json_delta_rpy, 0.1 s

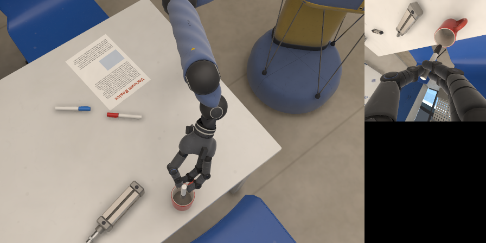R 1028 -571 249, 65 -20 -73, -17 90 -40, 0, tips 0 -13 175, 15 1 174, -15 19 178. Camera 1332 -573 1421, -39 -2 -92, -13 99 3

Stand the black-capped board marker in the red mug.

{"arm": {"position": {"x": 1.4, "y": -1.4, "z": -0.8}, "rotation": {"roll": -0.6, "pitch": 0.2, "yaw": 0.4}}}
